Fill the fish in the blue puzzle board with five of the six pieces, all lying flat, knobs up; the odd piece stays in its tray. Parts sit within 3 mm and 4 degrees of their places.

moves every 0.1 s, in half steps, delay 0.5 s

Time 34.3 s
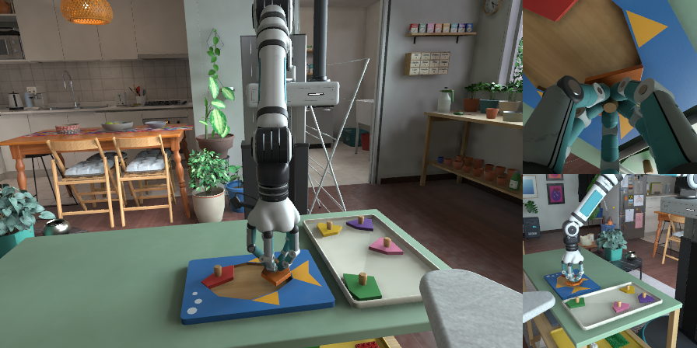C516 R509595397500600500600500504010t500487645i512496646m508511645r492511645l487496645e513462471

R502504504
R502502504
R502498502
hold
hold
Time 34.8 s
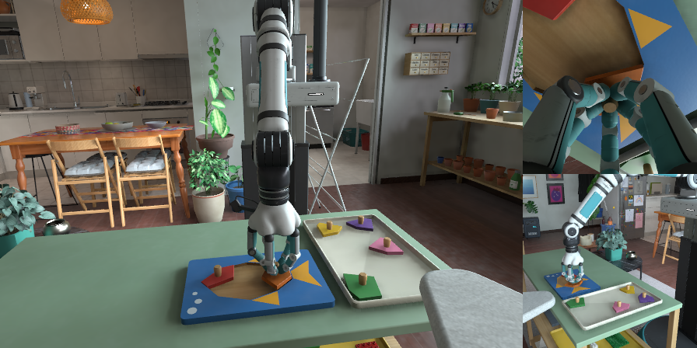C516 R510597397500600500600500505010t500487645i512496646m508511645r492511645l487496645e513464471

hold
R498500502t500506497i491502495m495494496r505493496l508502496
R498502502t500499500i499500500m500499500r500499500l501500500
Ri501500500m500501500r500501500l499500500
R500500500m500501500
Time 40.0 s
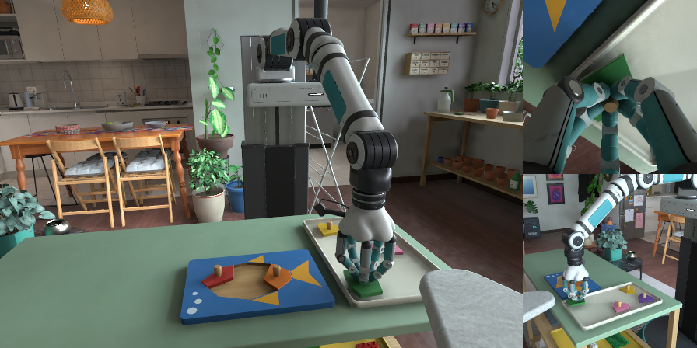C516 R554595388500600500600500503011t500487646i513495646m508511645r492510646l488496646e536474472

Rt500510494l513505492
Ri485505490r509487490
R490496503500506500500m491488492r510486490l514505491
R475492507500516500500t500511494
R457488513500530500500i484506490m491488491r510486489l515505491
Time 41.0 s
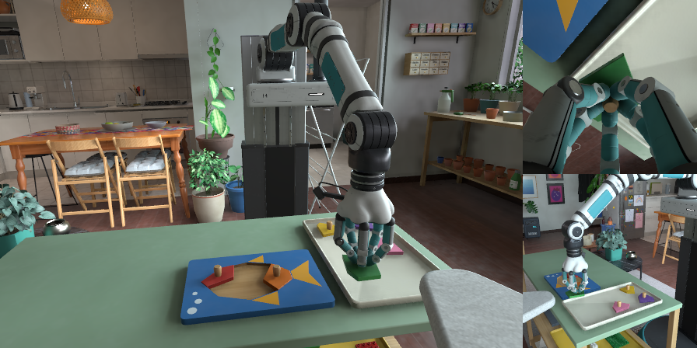C516 R551587389500600500600500495010t500487645i513495646m508511645r492510646l488496646e533466472

R408494525500574502500
R410498524500574502500
R416500524500576500500
R422500521500576500500
R432506518502570500500
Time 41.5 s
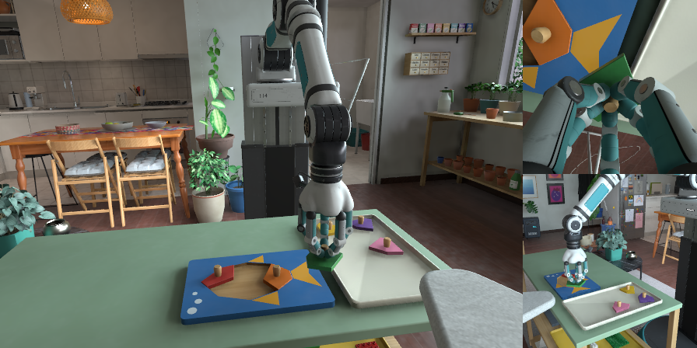C516 R527585395501600500577499436010t500487646i513495646m508511645r492510646l488496646e522455473

R442512517500560500500
R451522514500548500500
R463528510500534502500
R477530507500520502500
R489526505
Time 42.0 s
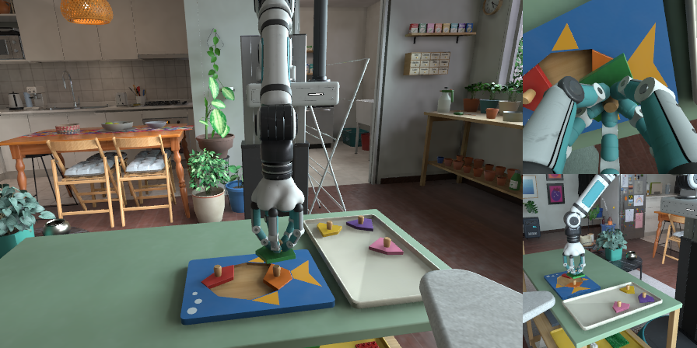C516 R508585400500600500525500403010t500487646i513495646m508511645r492510646l488496646e511452474

R494520505
R496514502
R498508500
hold
hold
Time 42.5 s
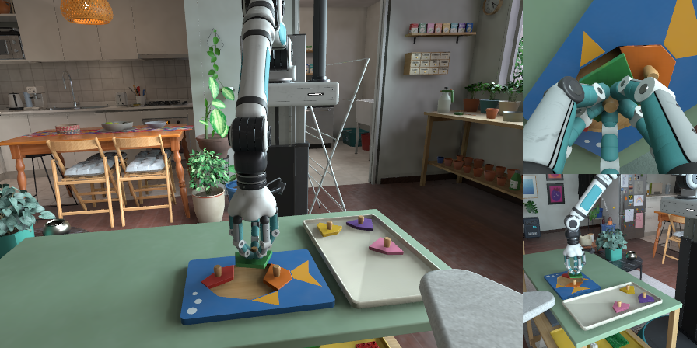C516 R497593402500600500491500400010t500487646i513495646m508511645r492510646l488496646e507457473

hold
hold
hold
R500498504500500498500
hold
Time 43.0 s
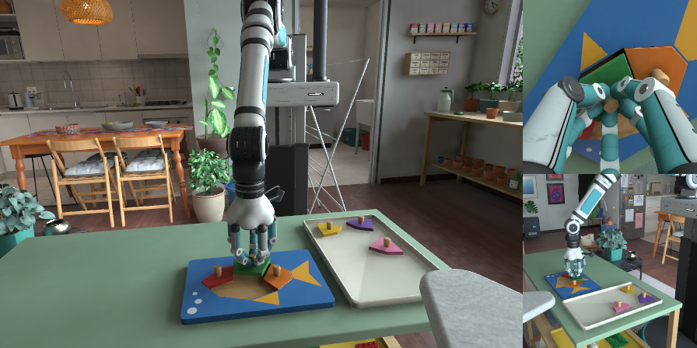C516 R497595402499600500492500400010t500487646i513495646m508511645r492510646l488496646e506459472

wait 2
R500500500
hold
R500502502
R498504502
R498506502
R498506502
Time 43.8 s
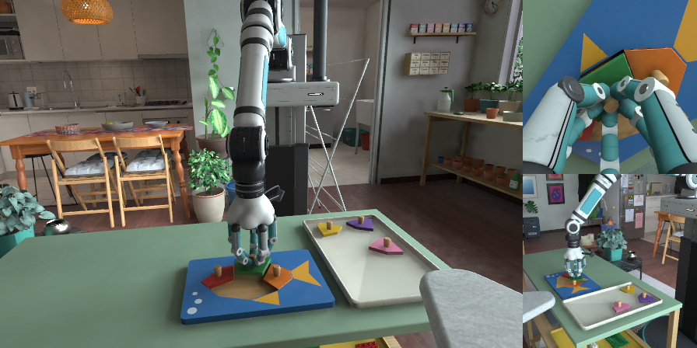C516 R497595402500600500492500400010t500487646i513495646m508511645r492510646l488496646e506459472

R500504502
R500504502
R500504502t500512493m491489492l514506491
R500502504
hold
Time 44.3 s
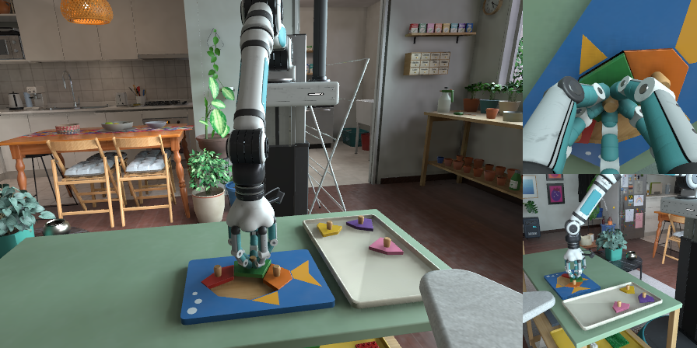C516 R497597402500600500492500400010t500487646i513495646m508511645r492510646l488496646e506460472

hold
hold
R500502502t500506497i492503495m496494496r505492495l507503496
R500504502t500499500i499500500m500499500r500499500l501500500
Ri501500500m500501500r500501500l499500500
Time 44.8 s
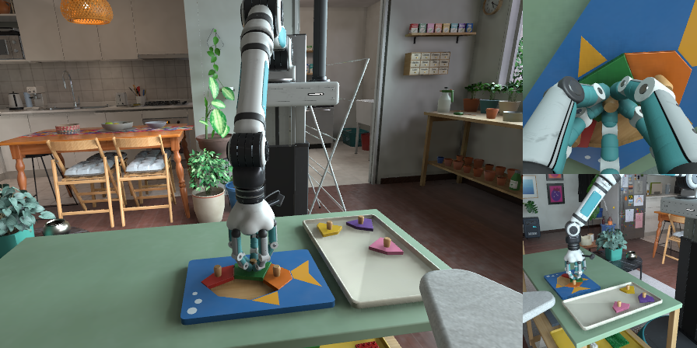C516 R497598403500600500492500400010t500487645i513496646m508511645r492510646l488497646e506461472

hold
Rt500500499i501500499m500501499r500501499l499500499
R498500502t500499499m501501499r500501499
Rt500495500i505498500m503504500r497504500l495498500
R498496502t500490501i508497501m507508501r494509500l491497501
R500480502t500488501i511496501m507510501r493510500l488496501
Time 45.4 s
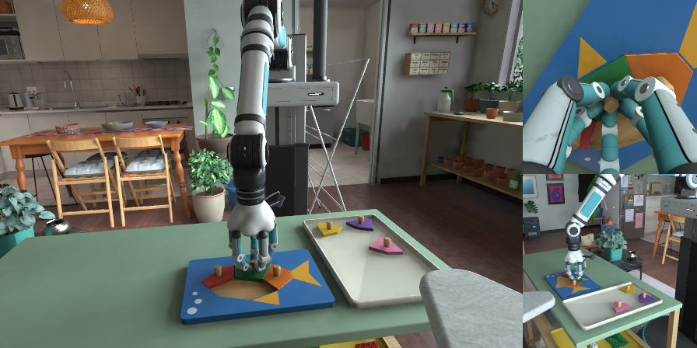C516 R498599403500600500492500400014t500486646i515495646m509513646r491512647l486496646e506462472

R502462504t500490501i510497501m506508501r494509501l489496501
R507448509
R514440517t500497500
R534440534500502500500r499501500
R554450552t500499500
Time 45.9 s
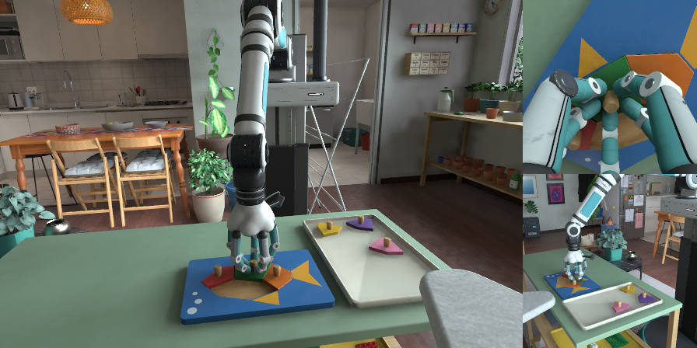C516 R498597403500600500492500400035t500475646i523492646m515521646r485520646l477493646e506460472

R568470565
R572488570
R577496572
R577498572500502500500
R575498574
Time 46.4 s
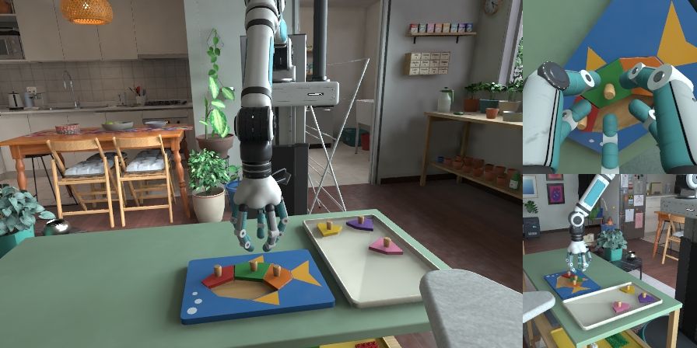C516 R507583411500600499491499400044t500470646i528491647m517524647r483524647l471491647e510444477

R575498574
R575498572
R573500572502502498500
R568502567
R561502559
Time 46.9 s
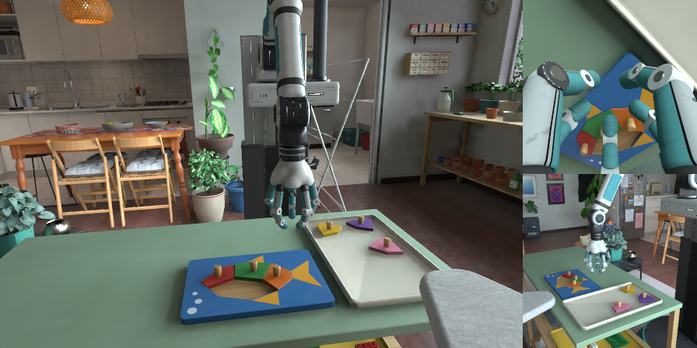C516 R525583428500600499490499401044t500470646i528491647m517524647r483524647l471491647e522433482

R550508551
R537514538
R521516524
R510516513500500500500
R503510506
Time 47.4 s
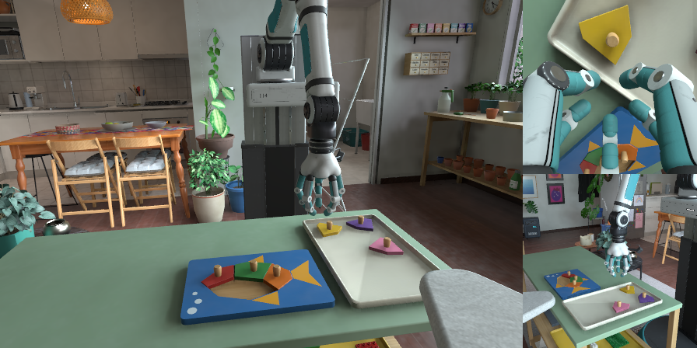C516 R544583446500600500489500401044t500470646i528491647m517524647r483524647l471491647e534427487

hold
hold
hold
hold
hold
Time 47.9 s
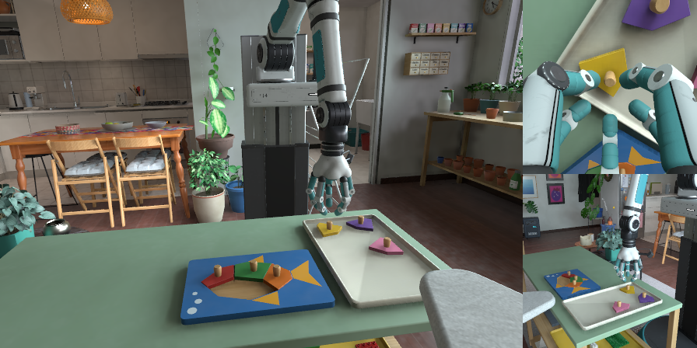C516 R550587452500600500489500401044t500470646i528491647m517524647r483524647l471491647e539429487

R496498500
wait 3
R498514502t500503500i496501500m498497500r502497500l504501500
R498532502t500505500i495502500m497496500r503496500l505502500
R498540502i495502500m497496500r503496500l505502500
R498536500t500505500i495502500m497496500r503496500l506502500
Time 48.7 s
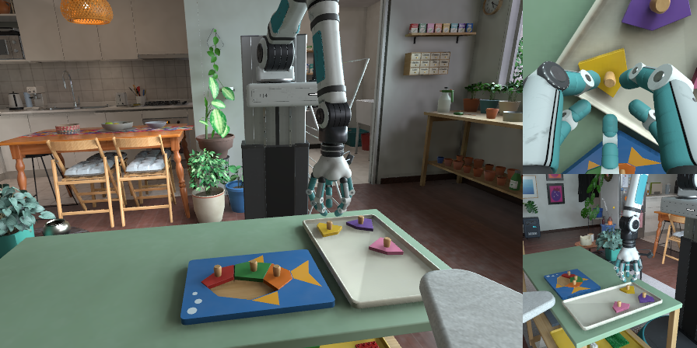C516 R550587451500600500489500401044t500470646i528491647m517524647r483524647l471491647e539429487

R498530502t500505500i495502500m497496500r503496500l506502500
R498522502t500506500i494502500m496495500r504495500l507502500
R498512502t500508500i494502500m495493500r503495500l506502500
R498508502t500505500i494502499m497495499r503495499l506502499
Rt500505500i494502499m497495499r503495499l505502499
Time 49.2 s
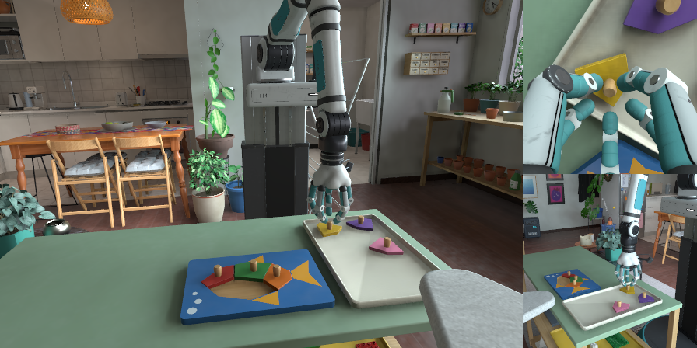C516 R550595451500600500489500401034t500475646i523493647m514520647r486520647l477493647e540436483

Rt500501500i498500499m499498499r501498499l503501499
Rt500504498i494502497m496494497r504495497l507502497
Rt500509495i488504493m492489493r507490493l513504492
R498496502t500512493i483505489m489486489r510486490l518505489
R498488502m490487490r509488491l516505489
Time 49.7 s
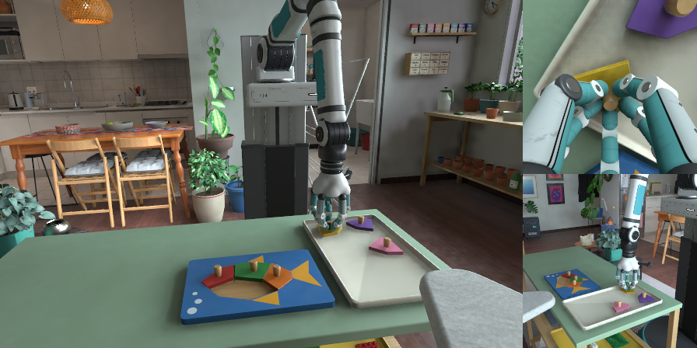C516 R550599452500600500489500401016t500484647i515495647m510513646r490513646l485496647e540439482

R498480502t500510494
R498466502m491487491
R498458502
R498458500
R498466502
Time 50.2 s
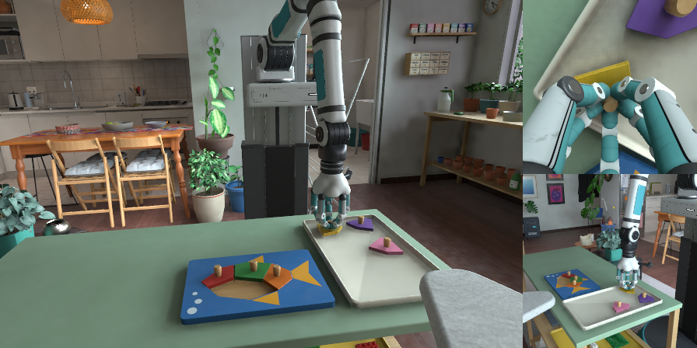C516 R550598452500600500489500401011t500487646i513496645m508511645r492511645l487496646e540438482

R498480500
hold
hold
hold
R489496489500490500500
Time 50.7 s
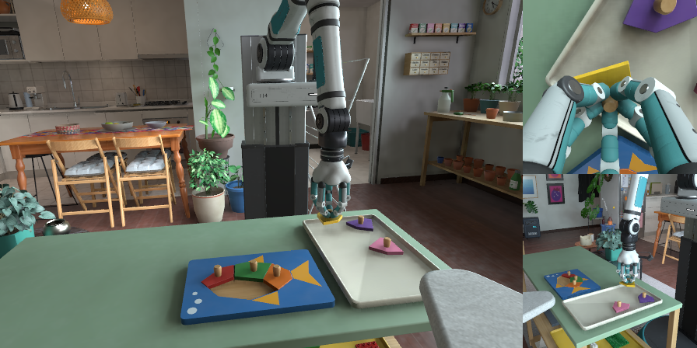C516 R550588452500600500489500401011t500487645i513496645m508511645r492511645l488496645e539431486

R475492473500478500500
R461488454500464500500
R451486439500452500500
R441486428500440500500
R435488421500432500500
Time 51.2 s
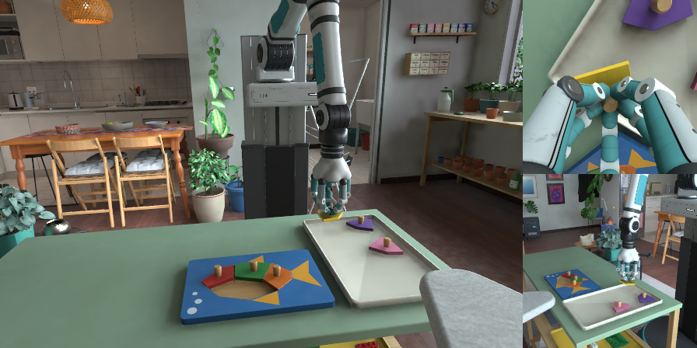C516 R548588450500600500494500400011t500487645i513496645m508511645r492511645l488496645e538430486

R432492419500426500500
R432494419500426500500
R434496417498426500500
R434498417498426500500
R432498419498426500500
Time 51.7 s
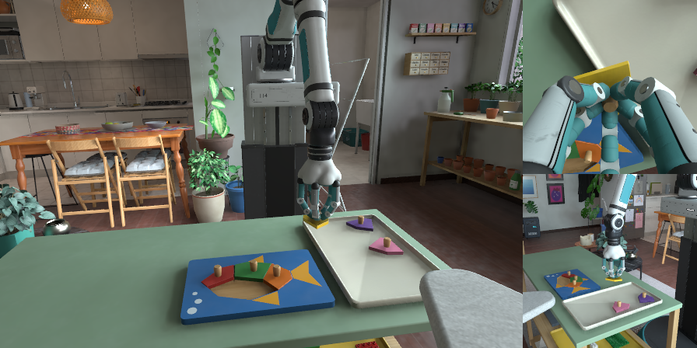C516 R536585434500600500537500407011t500487645i513496645m508511645r492511645l488496645e528433482

R432498419500426500500
R437498423500426500500
R443500428498428500500
R449506439498436500500
R456514447498446500500
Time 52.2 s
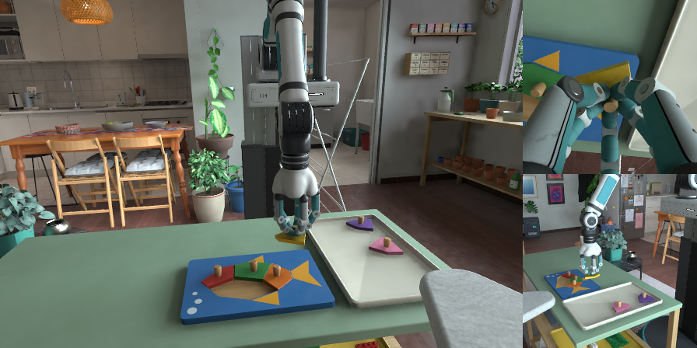C516 R518585411500600500588500452010t500487645i513496645m508511645r492511645l488496645e518444476

R465522458498460500500
R475530471498474500500
R484532484498486500500
R491528491m491486490r508489492l515505490
R496520496
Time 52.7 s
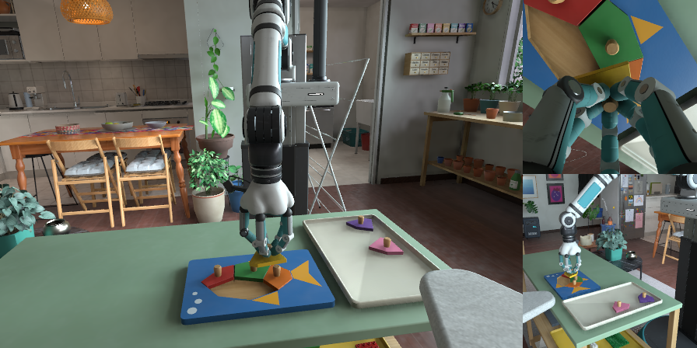C516 R504586393500600501599500511010t500487645i513496645m508511645r492511645l488496645e510460472

R498514500
R500506502
hold
hold
hold
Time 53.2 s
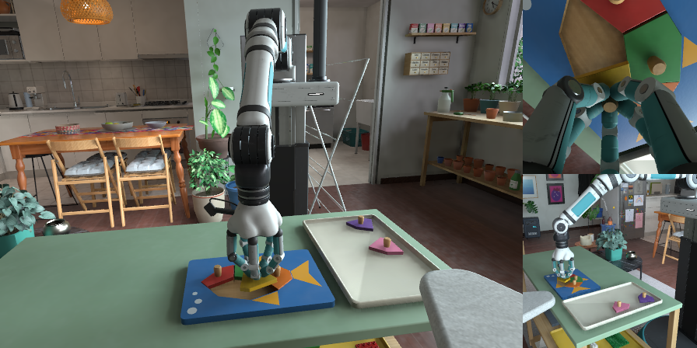C516 R500594388500600501597500523010t500487645i513496645m508511645r492511645l488496645e508472470

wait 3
R498500502500502500500
R498502502
R498504502
R500504500
R500506502
R500506502
